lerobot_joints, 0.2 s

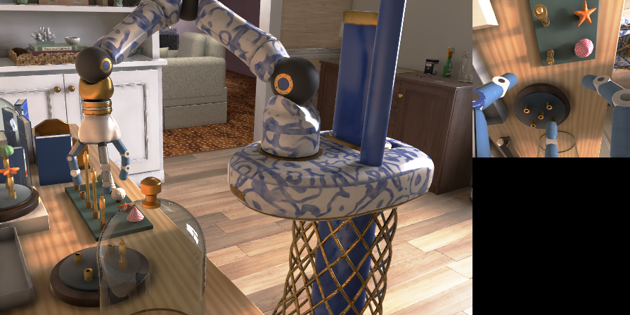R joints -114 -58 -110 108 -59 61 -113, 485 -113 151, 0 7 -100, -79 61 4, 94, tips 0 -59 147, 47 27 147, -45 26 147. Torso joints 586. Base. Camera 731 856 547, -49 -81 -33, -86 51 4
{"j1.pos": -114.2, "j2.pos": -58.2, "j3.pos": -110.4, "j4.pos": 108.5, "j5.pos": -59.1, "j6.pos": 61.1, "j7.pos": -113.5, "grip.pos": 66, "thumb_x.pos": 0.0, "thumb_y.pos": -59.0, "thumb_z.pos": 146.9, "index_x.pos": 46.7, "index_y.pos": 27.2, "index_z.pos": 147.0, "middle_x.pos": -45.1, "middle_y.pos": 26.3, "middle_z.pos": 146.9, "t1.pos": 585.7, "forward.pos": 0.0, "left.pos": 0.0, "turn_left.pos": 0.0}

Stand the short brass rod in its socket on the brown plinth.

{"j1.pos": -113.5, "j2.pos": -58.4, "j3.pos": -112.7, "j4.pos": 107.8, "j5.pos": -62.0, "j6.pos": 61.3, "j7.pos": -114.6, "grip.pos": 54, "thumb_x.pos": 0.0, "thumb_y.pos": -51.0, "thumb_z.pos": 146.9, "index_x.pos": 37.2, "index_y.pos": 21.1, "index_z.pos": 147.0, "middle_x.pos": -35.1, "middle_y.pos": 20.3, "middle_z.pos": 146.9, "t1.pos": 585.7, "forward.pos": 0.0, "left.pos": -0.1, "turn_left.pos": 0.0}
